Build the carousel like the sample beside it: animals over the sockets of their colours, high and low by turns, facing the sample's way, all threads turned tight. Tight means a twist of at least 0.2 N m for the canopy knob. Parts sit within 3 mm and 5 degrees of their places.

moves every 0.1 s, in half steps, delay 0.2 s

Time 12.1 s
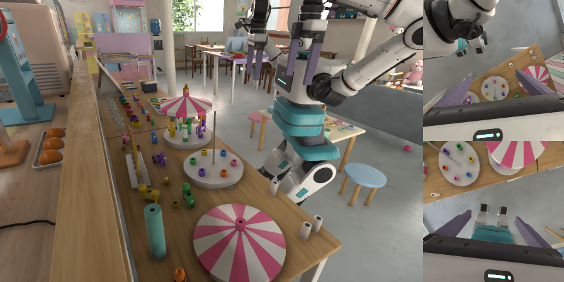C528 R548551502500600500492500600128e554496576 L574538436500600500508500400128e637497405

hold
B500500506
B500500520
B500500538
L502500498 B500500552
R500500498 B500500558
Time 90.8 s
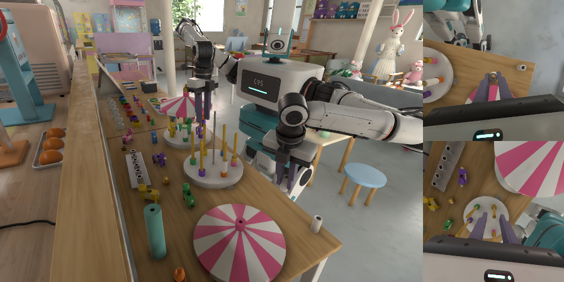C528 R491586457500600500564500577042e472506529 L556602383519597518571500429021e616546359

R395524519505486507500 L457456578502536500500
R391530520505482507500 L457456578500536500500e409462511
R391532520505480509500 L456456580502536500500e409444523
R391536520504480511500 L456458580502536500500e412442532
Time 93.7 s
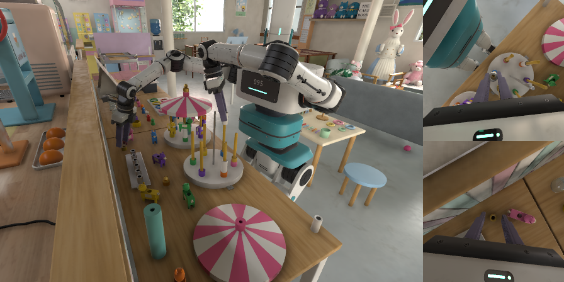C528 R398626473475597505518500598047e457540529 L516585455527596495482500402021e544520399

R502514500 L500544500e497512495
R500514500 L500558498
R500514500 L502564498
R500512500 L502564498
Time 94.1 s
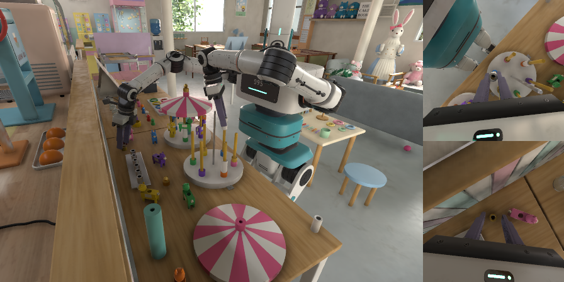C528 R398628473475597505518500598047e457541528 L516593455526596495482500402021e543524399

R500508500 L500564500
R500508500 L500562500
R500506500 L500556498
R500504500 L500548498
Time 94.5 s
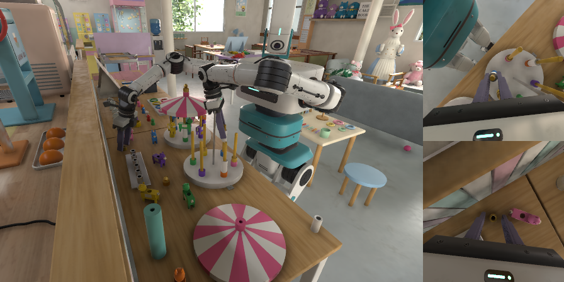C528 R398631473475597505518500598047e456543528 L516608455527596495482500402021e540531398

R500504500 L500534500e496510501
L500520500
hold
L502502500
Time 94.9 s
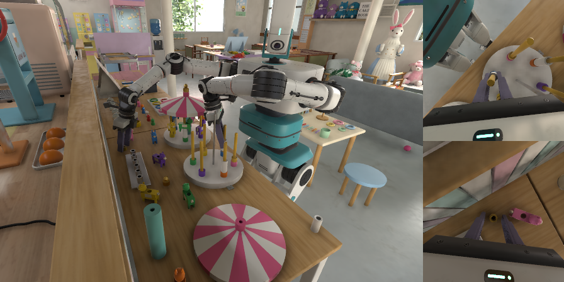C528 R398632473475597505518500598047e456543528 L516617455526596495482500402021e539534398

hold
L500500500
hold
hold
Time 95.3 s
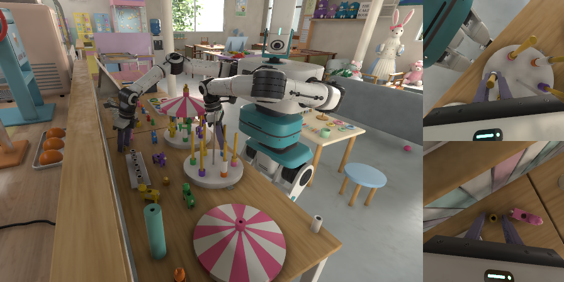C528 R398632473475597505518500598047e456543528 L516617455526596495482500402021e539534398

R500500500500500500460 L500500500500500500515
R500500500500500500460
R500500500500500500460
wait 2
R500500500500500500469
hold
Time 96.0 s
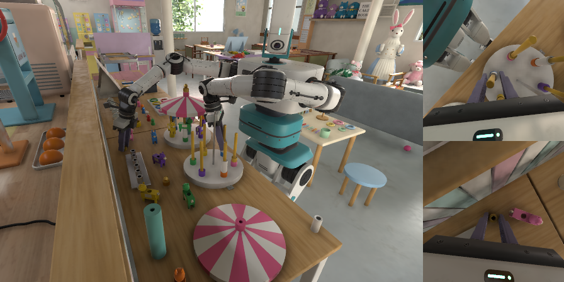C528 R398632473475597505518500598021e456543528 L516617455526596495482500402036e539534398

hold
L500498500
R500492500 L500486500
R500484500 L500470500
R507472497 L500442500
R515462492 L500416500
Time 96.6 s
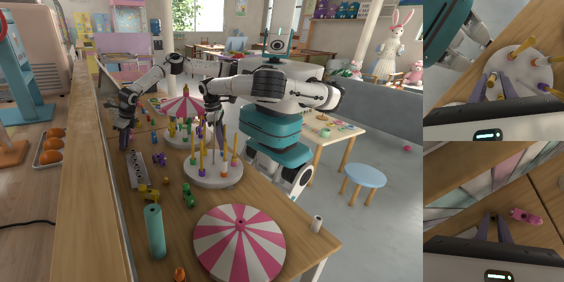C528 R398631473475597505518500598020e456542528 L516615455526596495482500402036e540533397

R527456484e506466499 L500400500
R540454476 L500396500
R556452467 L503414496e517456505
R563452462 L508438489500498500511
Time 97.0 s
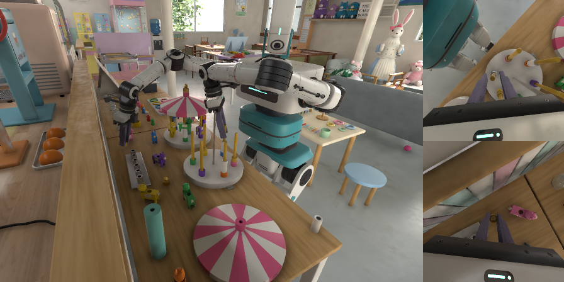C528 R402623471474596505518500598020e458536529 L516597455526596495482500402036e543524398

R570454459 L518462475500496498500
R572458459 L532478455500494498500
R572460459 L546494433499490496500
R572460457 L559504417499482496500e567502428
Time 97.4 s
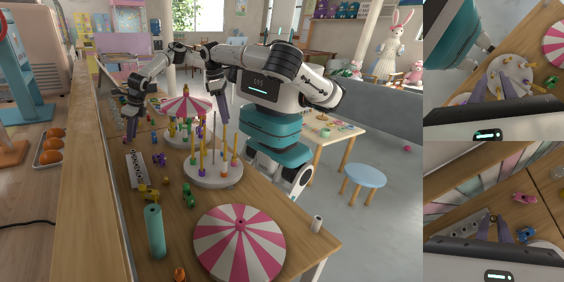C528 R417612462474596505518500598020e460528527 L519584451526596496483501401036e549519393

R574460456 L563512411499474494500e578508424
R574464458 L565514414499470492500e581516428
R574464458 L563518415500468490500e584522435
R574466458 L563522415500466490500e589526440
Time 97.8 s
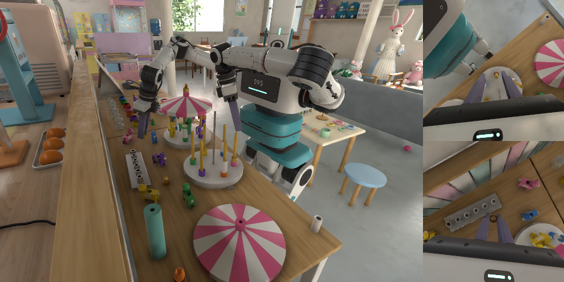C528 R432604453474596505518500598020e463522522 L532585433530595500499500400047e566521377

R574466458 L563524415500466490500e594530447
R574466458 L561524415502468490500e597532455
R574466458 L561524415501468492500e599534464
R574466456 L561526417501466492500e600536472
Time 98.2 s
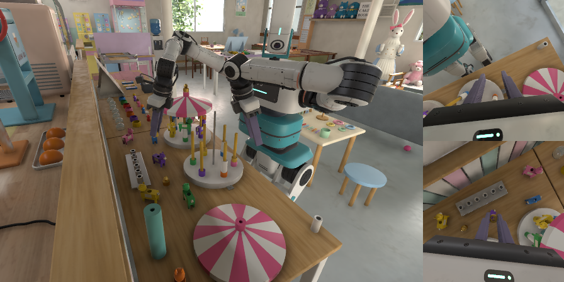C528 R449596444474596505518500598020e468517514 L545590415535593509524501403047e586528365

R576468456 L561528417501466492500e596538482
R576472456 L559528417503468492500
R576472456 L558528418503468492500
R576474456e540482454 L556530418503468492500
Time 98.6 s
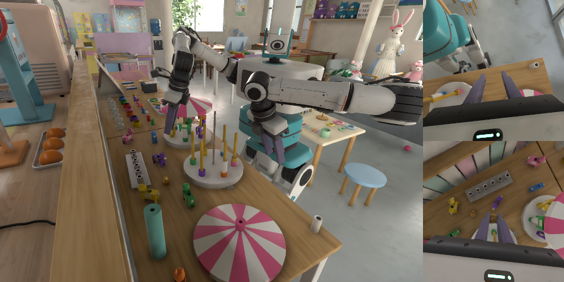C528 R465589435474596505518499598020e474512504 L559596397536591521548501412047e609537360

R574478458e542484454 L556534418503468492500
R572482459 L556538418503470492500
R561490466 L554544418503476494500
R547500471 L551546423501484496500
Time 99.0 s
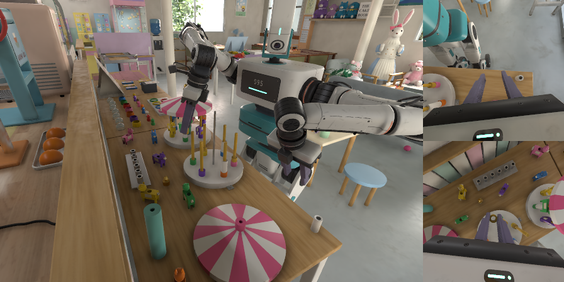C528 R482584425474597505518499598020e483509493 L571603379534588533568501427047e625545361

R534508479 L538544440498492498500
R522514488 L525540460498496500500
R511514494 L512530478
R505510497 L504520490
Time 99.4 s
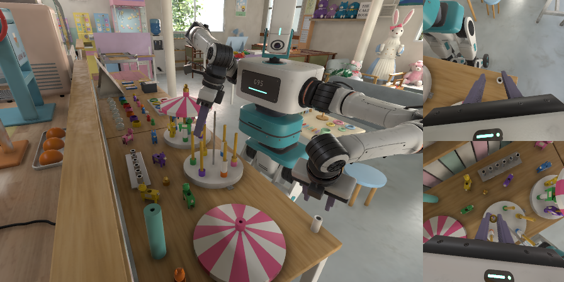C528 R491584420474597505518499598020e488510488 L581613365532586539576501435047e631549363

R500506498
L498502500
R500500500
L500500500
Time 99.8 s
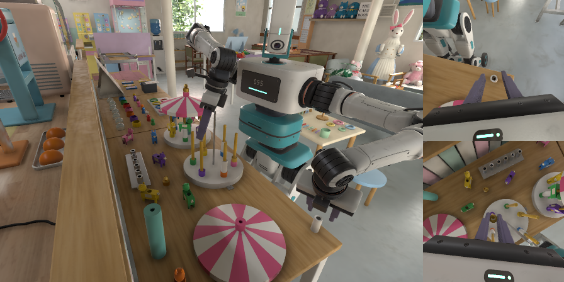C528 R492586419475597505518500598020e488511487 L582616363532587538576500435047e631550363

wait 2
R498506500 L500502500
R498514502 L500504500
R500518502 L500510498
R500518500 L500514498
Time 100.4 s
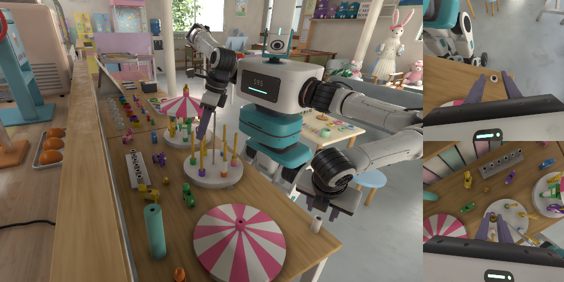C528 R492587419475597505518500598020e487511487 L582617363532587538576500435047e631550363

R500526500 L500518498
R500536500 L500520498
R502548500 L500524500
R502558500 L502524500e494496499
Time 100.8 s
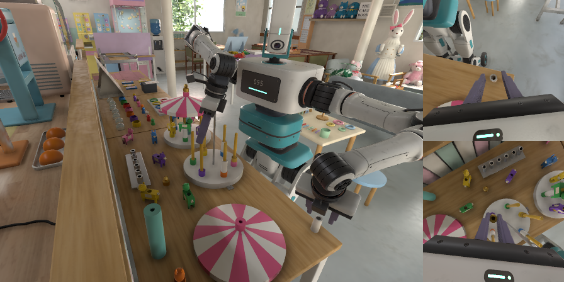C528 R492592419475597505518499598020e486514486 L583620362532587538576500435047e630550363

R502562500 L500524500
R502564500e498520489 L498520500
R502564500 L500518500
R502560500 L500514500
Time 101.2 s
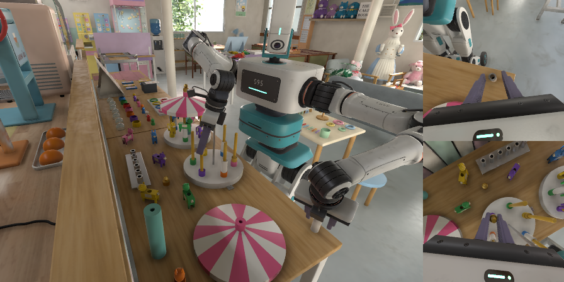C528 R493604419475597505518499598020e485518483 L583625362532587538576500435047e629550362

R500554500 L500510500
R500546502 L500508500
R502532500 L500506500
R502518500 L500504500
